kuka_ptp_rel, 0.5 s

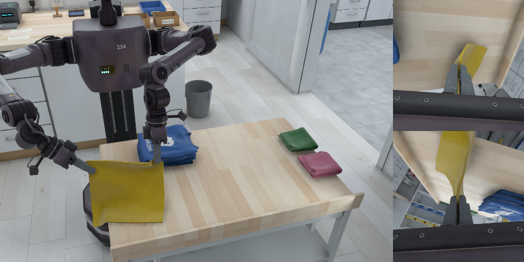R joints 103 48 -110 81 -36 40 36, 624 -139 953, 17 74 -65, -92 -11 -37, 3. L joints 111 19 -109 76 -70 12 58, 622 74 951, 26 -9 -96, 97 -1 26, 3. Torso joints 643. Base. Camera 1563 -74 1713, -79 24 -56, 28 96 2

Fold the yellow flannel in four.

R: PTP_REL {A1 1.28, A2 -0.10, A3 -1.37, A4 0.26, A5 0.92, A6 0.48, A7 0.98}
R: GRIP(0.0)
L: PTP_REL {A1 0.63, A2 -0.07, A3 -0.34, A4 0.12, A5 0.03, A6 0.56, A7 0.19}
L: GRIP(0.0)
SET_torso({t1 33.0})
